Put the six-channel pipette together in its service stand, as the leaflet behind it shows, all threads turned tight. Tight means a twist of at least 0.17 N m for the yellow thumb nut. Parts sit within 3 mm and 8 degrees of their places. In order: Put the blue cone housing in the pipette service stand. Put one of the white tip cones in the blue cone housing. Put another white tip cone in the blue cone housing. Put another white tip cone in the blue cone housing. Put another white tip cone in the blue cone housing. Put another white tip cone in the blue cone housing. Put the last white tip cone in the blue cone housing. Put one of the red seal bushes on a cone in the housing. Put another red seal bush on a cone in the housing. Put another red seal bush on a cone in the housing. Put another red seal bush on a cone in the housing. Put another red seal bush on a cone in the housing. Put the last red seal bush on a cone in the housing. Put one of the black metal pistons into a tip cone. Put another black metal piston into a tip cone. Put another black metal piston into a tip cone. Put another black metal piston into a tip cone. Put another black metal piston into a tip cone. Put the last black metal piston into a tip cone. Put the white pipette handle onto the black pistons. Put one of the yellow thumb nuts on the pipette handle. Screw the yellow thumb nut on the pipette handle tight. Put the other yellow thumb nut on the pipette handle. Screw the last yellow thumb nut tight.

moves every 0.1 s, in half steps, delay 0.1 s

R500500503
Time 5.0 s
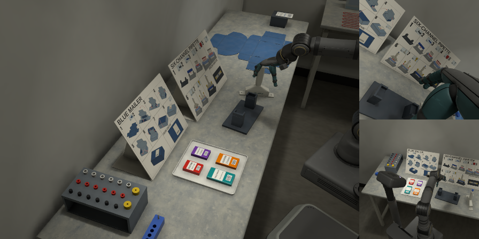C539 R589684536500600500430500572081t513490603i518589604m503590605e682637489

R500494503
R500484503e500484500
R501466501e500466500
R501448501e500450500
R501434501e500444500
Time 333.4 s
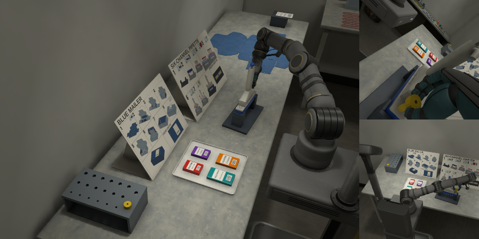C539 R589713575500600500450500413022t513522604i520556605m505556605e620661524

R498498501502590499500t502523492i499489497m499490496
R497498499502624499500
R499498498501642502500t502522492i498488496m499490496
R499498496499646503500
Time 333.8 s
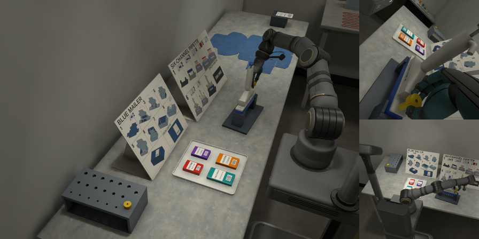C539 R589713575501600501416501446017t512525604i520554605m504554604e632646518

R499498498499648503500
R499500498500648500500
R501500497500648500500
R501500497500646500500
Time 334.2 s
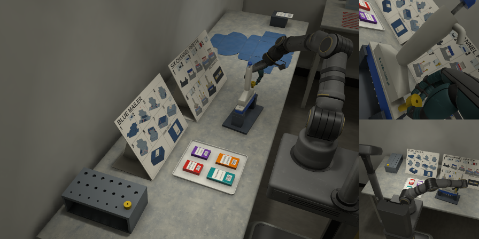C539 R588713575501600500403501525016t511525604i520554605m504554604e634629503

R501502497500640500500
R500498500503602501500
R498498501503558501500t504518494i499491497m500492497
Rt502507498i500497499m500497499
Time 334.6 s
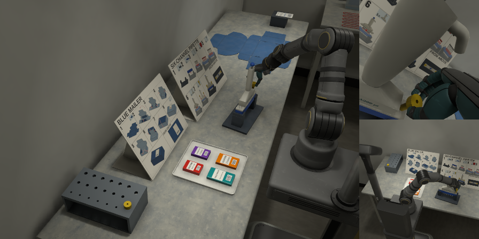C539 R589713575501600499439501579016t511525604i520554605m504554604e626622495

R498498501502502499500t500499500i500501500m500501500
R498500501499462498500t500499500
R498500501499418498500t500499500i499502500m500502500
R498498501500380500500t500498500i500502500m500502500
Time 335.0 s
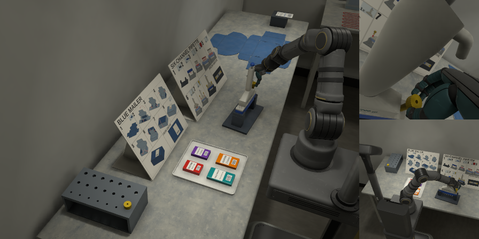C539 R589713575501600499439501579020t511523604i520555605m504556605e627622496

R499496503501362502500t500497500i500504500m500504500
R499496503501354504500t499497500m500502500
R501498502499352503500t499498499
R503500501499352503500
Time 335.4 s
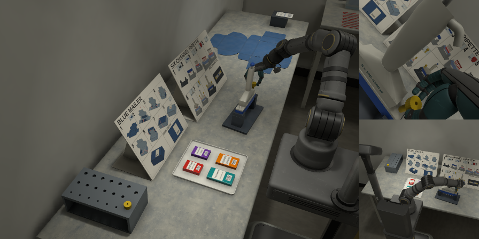C539 R588713575501600500401501516027t511519604i520559605m504559605e636634508

R503502501498354501500
R502502499500354500500
R502502499499356498500t501500500m501501500
R501502497499390498500t501500501i500501500
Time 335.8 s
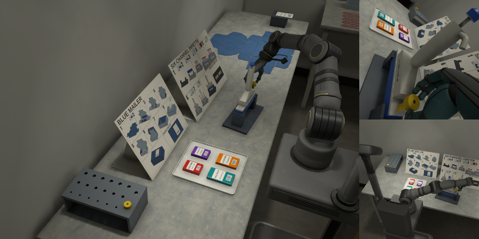C539 R589713575500600501421500438028t511518603i520559605m504559605e627653522

R499502496497434499500t502500501i500499500m501500500
Rt501506501i500494500m501494501
R499500498499492498500t501511500i500490500m500490500
Rt501505500i500499500m500498500
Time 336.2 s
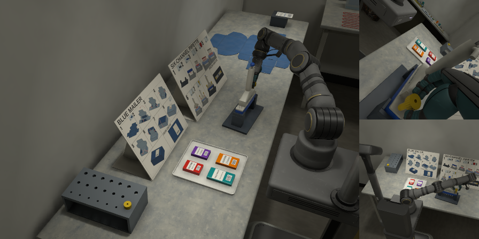C539 R589713575500600500450500413026t512519604i520558605m505558605e620661524

R497500499499502498500t502512497i499496499m500496498
R497500499500536500500t503521492i499492497m500493496
R497500499500582500500t503522491i499489496m500491496
R497498499500620500500t503523491i499488496m499490496
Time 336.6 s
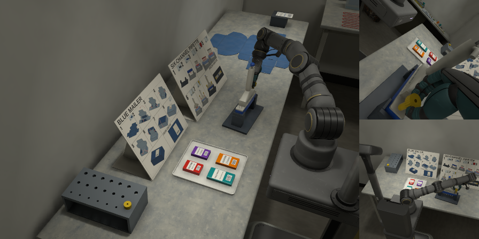C539 R589713575500600500443500418017t512525604i520555605m505553604e624657523

R499498496500640500500t503522492i498488496
R499498496500648500500
R499498496500650500500m500492497
R499498496501650502500
